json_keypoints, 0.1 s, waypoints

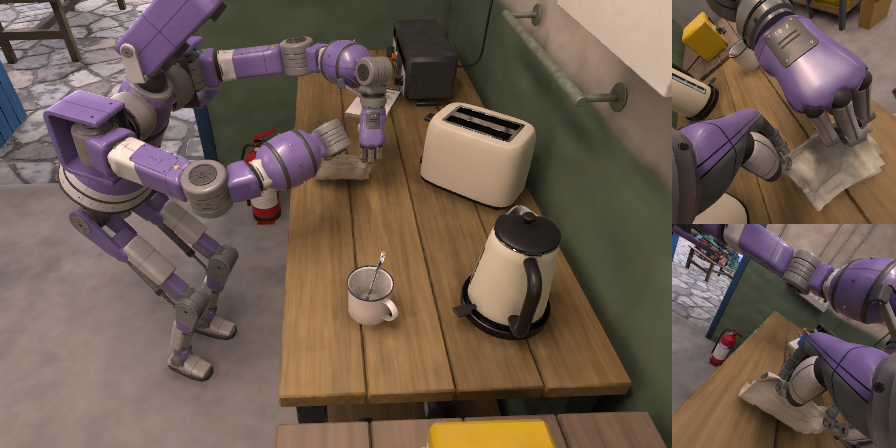R 523 106 962, -10 30 -95, -29 90 32, 0, tips 16 44 121, 20 59 125, 4 58 124, -12 54 122. L 618 142 960, -10 30 -95, -29 90 32, 0, tips 17 -45 121, 20 -59 125, 5 -55 123, -12 -54 121. Camera 905 -933 1691, -25 71 -66, 95 32 -2
{"right": {"points": [535.0, 70.0, 1075.9, 525.8, 97.5, 959.0, 520.0, 115.5, 965.4], "thumb": [16.3, 43.9, 121.3], "index": [20.3, 59.0, 124.9], "middle": [3.8, 57.9, 124.4], "ring": [-12.4, 54.5, 122.2]}, "left": {"points": [630.3, 105.6, 1074.1, 614.7, 150.8, 963.6, 620.6, 132.8, 957.2], "thumb": [16.5, -45.1, 121.1], "index": [20.3, -58.6, 124.8], "middle": [4.6, -55.5, 123.5], "ring": [-12.4, -54.0, 121.4]}}

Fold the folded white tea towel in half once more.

{"right": {"points": [551.8, 11.8, 1035.4, 538.8, 51.0, 922.2, 533.1, 68.5, 930.8], "thumb": [17.7, 55.7, 116.2], "index": [20.6, 48.8, 121.4], "middle": [4.5, 54.6, 122.3], "ring": [-12.4, 54.0, 122.0]}, "left": {"points": [646.7, 47.4, 1035.0, 628.2, 104.4, 930.6, 634.0, 86.7, 921.9], "thumb": [16.7, -55.6, 116.9], "index": [19.9, -47.2, 120.7], "middle": [4.7, -53.0, 122.4]}}
